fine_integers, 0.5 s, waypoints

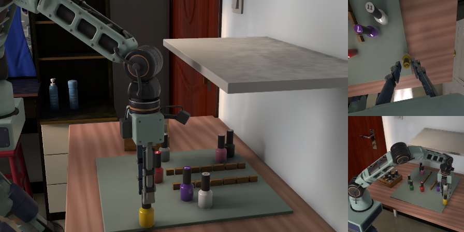R 413 -419 96, 0 0 -100, 8 -100 0, 35. Base. Camera 290 -1277 536, 20 93 -30, 98 -21 0
41347,-41865,9569,31374,1288,19,3522,0,0,0

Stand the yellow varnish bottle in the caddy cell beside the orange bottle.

41345,-41853,9449,31367,1286,29,1595,-3,-1,-1
